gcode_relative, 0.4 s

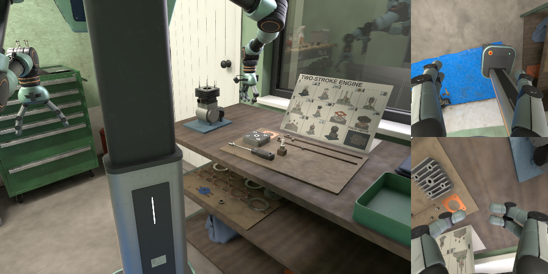R 314 -638 150, -5 1 -100, 100 -6 -5, 38, tips 0 -32 132, 12 23 131, -12 23 131. L 276 257 201, -1 -1 -100, 0 -100 1, 126, tips 0 75 145, 12 -74 147, -12 -74 147. Base. Camera -801 109 540, 84 -38 -40, -42 -91 -2

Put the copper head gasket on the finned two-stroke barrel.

T1 G91 G1 X-63.8 Y-27.4 Z-46.8 A0.0 B-1.8 C18.0 S27.1
T1 M100 (thumb) 0.0 5.8 -0.5
T1 M100 (index) 0.0 -2.1 0.3
T1 M100 (middle) 0.0 -2.1 0.2
